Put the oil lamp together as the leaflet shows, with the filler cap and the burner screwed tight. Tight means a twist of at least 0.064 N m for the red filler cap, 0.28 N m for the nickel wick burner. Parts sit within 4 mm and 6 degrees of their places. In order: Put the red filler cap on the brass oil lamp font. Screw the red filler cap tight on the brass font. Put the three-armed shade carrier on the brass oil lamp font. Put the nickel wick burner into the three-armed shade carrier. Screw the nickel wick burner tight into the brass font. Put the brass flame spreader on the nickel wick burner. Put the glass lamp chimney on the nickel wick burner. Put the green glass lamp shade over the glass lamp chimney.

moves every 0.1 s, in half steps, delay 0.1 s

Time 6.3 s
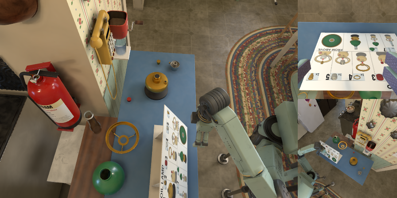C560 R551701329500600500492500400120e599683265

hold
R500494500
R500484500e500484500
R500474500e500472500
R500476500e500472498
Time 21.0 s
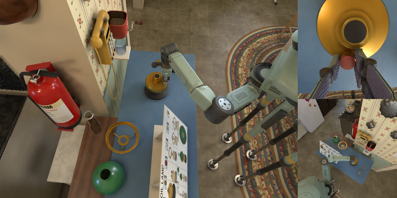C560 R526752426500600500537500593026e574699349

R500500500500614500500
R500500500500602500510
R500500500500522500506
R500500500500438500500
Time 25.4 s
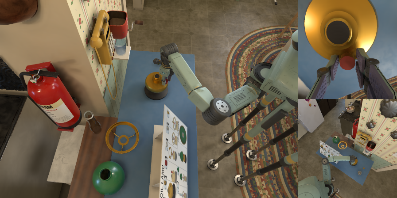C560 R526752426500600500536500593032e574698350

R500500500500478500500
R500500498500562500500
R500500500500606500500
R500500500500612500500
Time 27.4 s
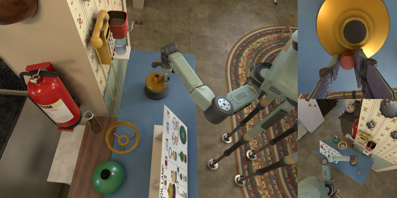C560 R526752426500600500537500593026e574700349

R500500500500614500500
R500500498500600498510
R500500498500524498506
R500500498500440500500e505492497
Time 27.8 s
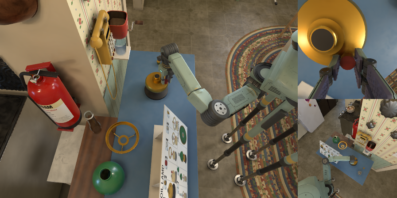C560 R526752426500600500588500548026e572704349

R500500500500394500500
R500500500500386500500
R500500500500384500500
R500498500500400500482
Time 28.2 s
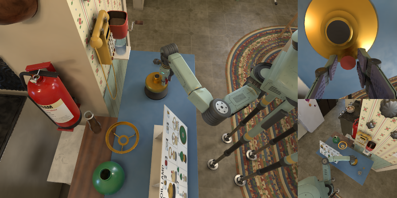C560 R526752426500600500537500593036e574699349

R500500500500476500500
R500500502500560500500
R500500500500606500500
R500500500502616500500
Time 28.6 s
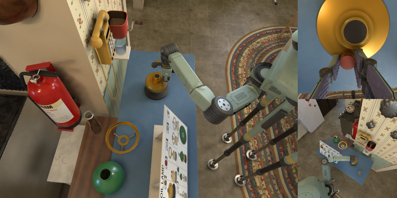C560 R526752426500600500527500596026e574699349

R500500500500614500500
R500500498500600500510
R500500498500524500506
R500500498500440500500
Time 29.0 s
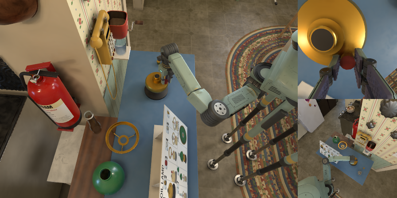C560 R526752426500600500589500545029e572705349

R500500502500394500500
R500500500500386500500
R500500500500386500500
R500500500502402500486e508480501
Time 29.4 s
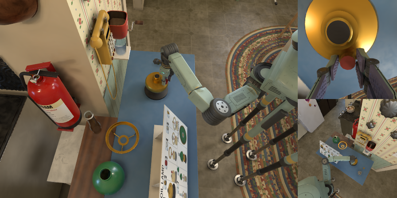C560 R526752426500600500536500593032e574698349

R500500500502478500500
R500500500500562500500
R500500500500608500500
R500500500500614500500
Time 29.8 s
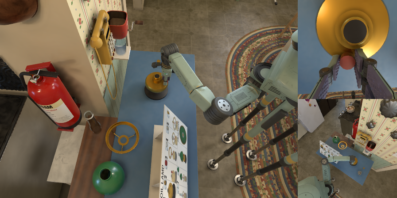C560 R527752426500600500536500593026e574701349

R498500500500616500500
R498500500500602500510
R500500500500522500506
R500500500500438500500
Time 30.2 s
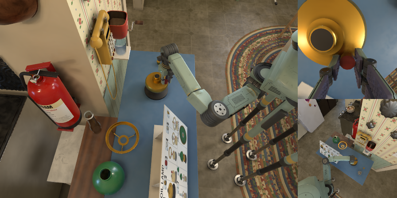C560 R526752426500600500590500544028e572705349

R500500500500394500500
R500500498500386500500
R500500498500384500500
R500500500500398500486
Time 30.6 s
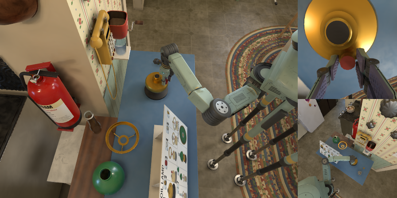C560 R526753426500600500547500588032e574700349

R500500500500478500500
R500500500500560500500
R500500500500606500500
R500500500500614500500
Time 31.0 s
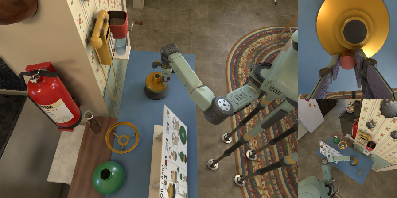C560 R526753426500600500537500593026e574700349

R500500500500614500500e488536498
R500500500500600500510
R500500498500522500506
R500500498500438500500
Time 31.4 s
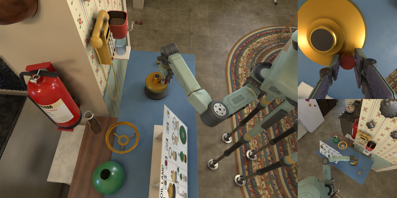C560 R526753426500600500590500544028e572705349

R500500500500392500500
R500500500500386500500
R500500500500386500500
R500498500500398500483
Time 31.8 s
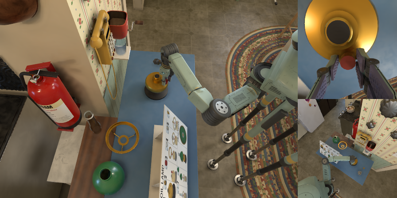C560 R526753426500600500546501589032e573701349

R500498500500466500500
R500500500502540500500
R500500500500580500500
R500500500500586500500
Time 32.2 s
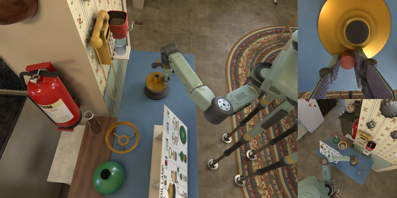C560 R526753426500600500527500596026e574700349

R500500500500586500500
R498500500500588500500
R500500500500588500500
R500500500500584500500
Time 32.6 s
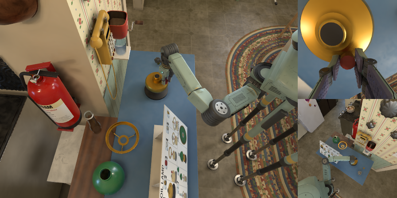C560 R526753426500600500578501563026e572704349

R500500498500554500500
hold
hold
hold
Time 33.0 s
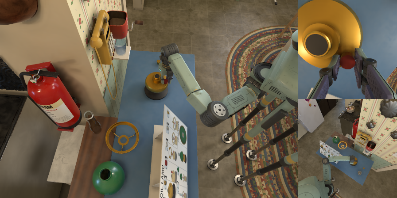C560 R527753426500600500593500537026e572706349

R500500500500502500510
R500500500500502500507
hold
hold
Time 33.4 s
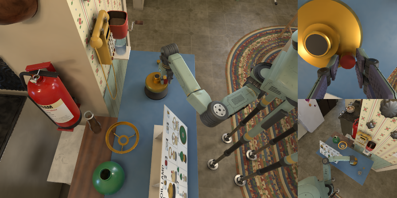C560 R526753426500600500593500536033e572706349

R500488500
R500466500
R500438502500502498540
R499416504503504494540
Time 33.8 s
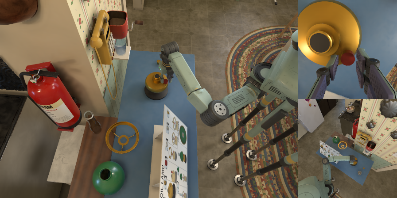C560 R527748426500600500593500536033e572704349

R497416518506508489540
R492428537507512485500
R484460558507514481500
R477490575510512477500e460492580
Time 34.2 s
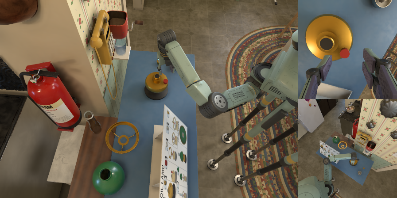C560 R525731433510599505595489528065e568698359

R475512573508508477500e464498579
R478516557505504483500
R486512536502502488500
R493508515
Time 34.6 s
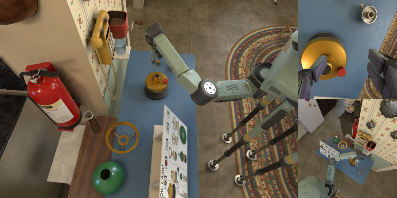C560 R521733445525597508594474523074e562698374

R499502504
hold
hold
B500501501
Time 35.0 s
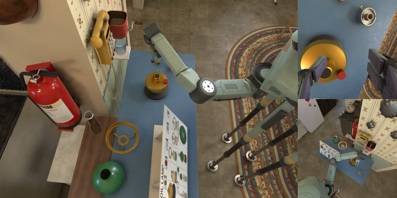C560 R520733445525597508594474523074e561699374

B500505505
B499510511
B499516517
B499522522
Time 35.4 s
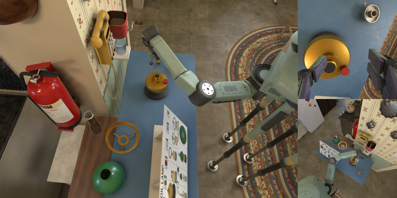C560 R516733437524597508593474526074e559699367

B499526527
B498530531
B498534535
B498537538
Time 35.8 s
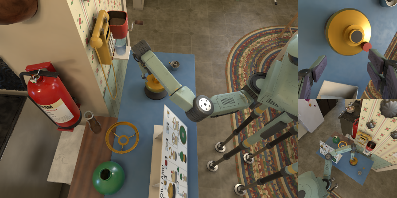C560 R505733411524597510590474534074e554699345

B498540542
B497542544
B497543545
B497544546
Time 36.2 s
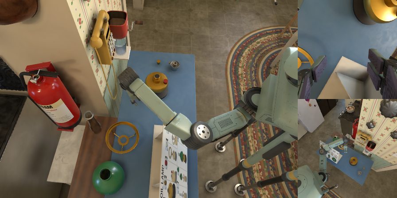C560 R493734378522597513586474544074e550699322

B497544547
B497543545
B497542544
B497540541
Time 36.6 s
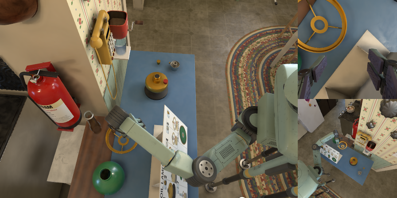C560 R484733330520597516579474556074e548699279

B497536538
B498532534
B498529531
B499524526
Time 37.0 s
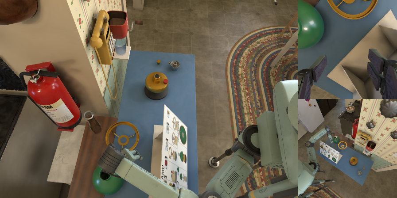C560 R482733297518597519572474564074e551699253

B499520521
B500515515
B500510509
hold
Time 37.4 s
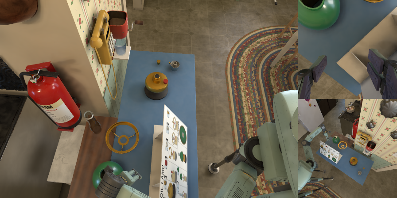C560 R482733281517597519569474567074e553699240

hold
hold
hold
hold
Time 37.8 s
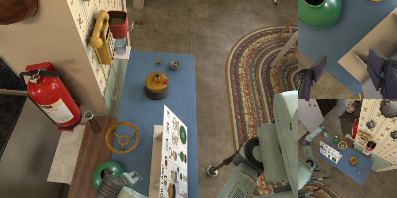C560 R482733281517597519569474567074e553699240

hold
hold
R497506520500502502500
R491514543497506504500
R486522569495510507500
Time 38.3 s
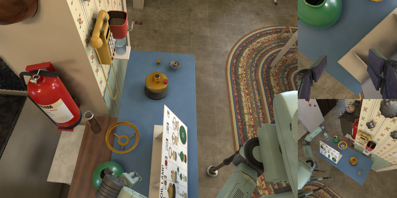C560 R481734284517597519570475567074e552699242

R482528582494512509500
R480532592494512509500
R478532594494512509500
R476534595494514509500
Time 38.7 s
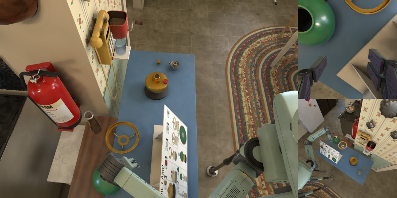C560 R478739299513598514576481562074e546700246

R476534591495514507500
R476536591495512507500
R474536591494510509500
R476538593494512509500
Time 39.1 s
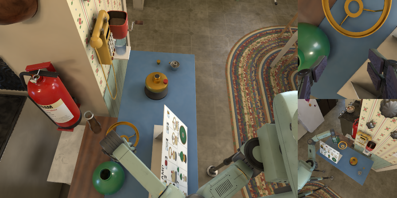C560 R472748321508599508583489554074e535702261

R474536591495512507500
R478534581495512507500
R479530574497512508500
R485524554495512507500
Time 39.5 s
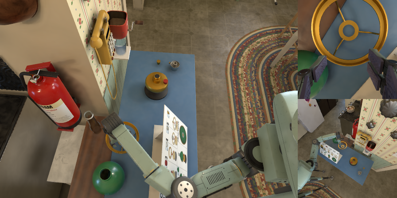C560 R468755339504600503588495547074e528704275

R490518537495510507500
R495510519497506506500
hold
hold
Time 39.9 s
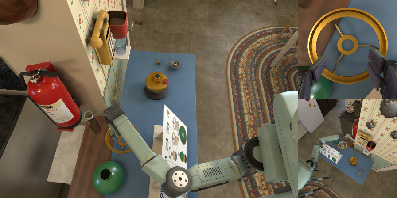C560 R466758346500600500591500542074e526705280

hold
Re504486501
Re509460508
Re514444513
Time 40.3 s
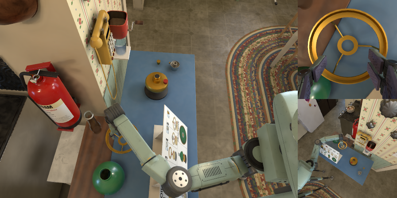C560 R466759346500600500591500542074e527701280

Re517438517
Re519440521
Re518444523
Re518448527
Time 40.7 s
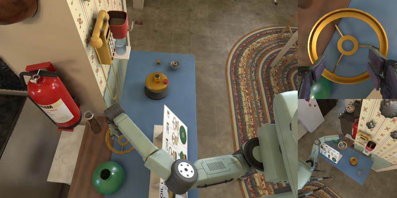C560 R466758346500600500591500542074e531689284

Re514462523
hold
hold
hold
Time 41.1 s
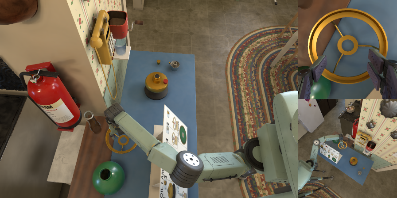C560 R466758346500600500591500542074e533684287

R500522500e491516492
R500548500e484536485
R500568500e477556478
R502576502e476568476
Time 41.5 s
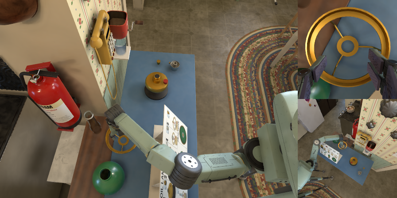C560 R466765346500600500591500542074e530691284

R502570500e479564480
R500564500
R500552500
R500540500
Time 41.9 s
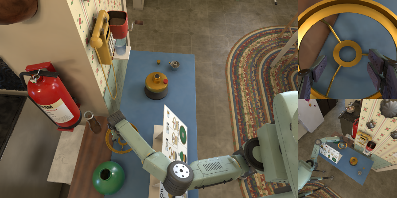C560 R466779346500600500591500542074e527701282

R500524500
hold
hold
R500498500500500500476
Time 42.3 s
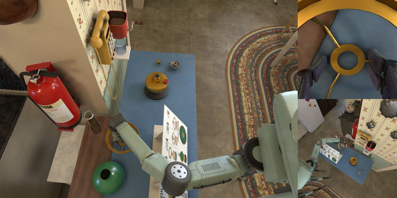C560 R466783346500600500591500542074e526702282

hold
hold
hold
hold
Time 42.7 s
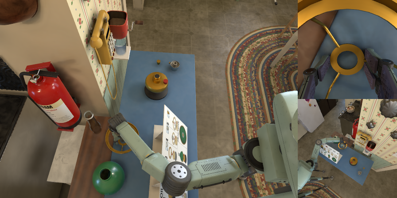C560 R466783346500600500591500542062e526702282

hold
hold
hold
hold
